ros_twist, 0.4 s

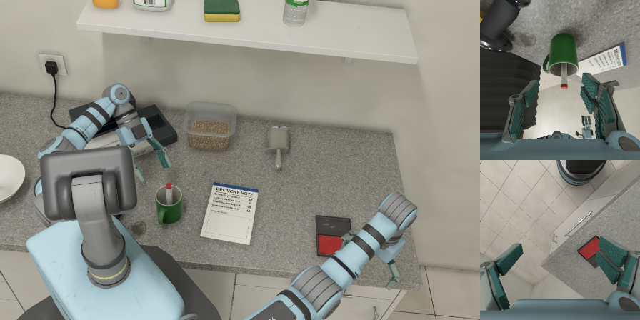R 553 -211 216, 0 0 -100, 0 100 0, 120. L 345 392 161, 0 -70 -71, 100 1 0, 75. Camera -112 -396 1228, 48 47 -75, 75 -65 7

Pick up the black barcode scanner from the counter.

right_twist: {linear: {x: 0.000, y: 0.000, z: 0.000}, angular: {x: 0.00, y: 0.00, z: 0.00}}
right_gripper: {position: 0.120}
left_twist: {linear: {x: -0.050, y: 0.102, z: -0.065}, angular: {x: 0.91, y: -0.03, z: -0.51}}
left_gripper: {position: 0.075}
